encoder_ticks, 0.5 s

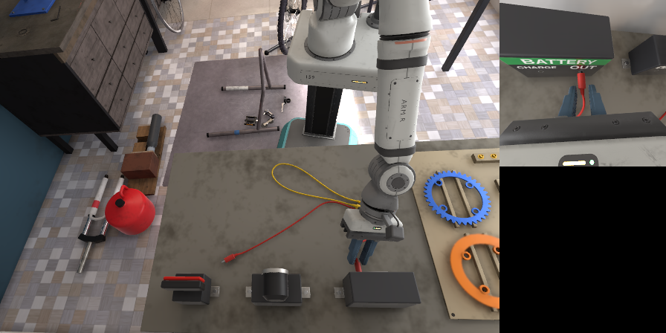R joints -18 47 99 -87 15 -97, 725 167 927, 58 -8 -81, 24 -94 26, 19. Torso joints 585. Camera 924 51 1635, -47 -24 -85, -27 96 -12
1838,2586,3173,1056,2214,941,19,585

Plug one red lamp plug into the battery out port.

1834,2583,3223,676,2253,1314,19,585
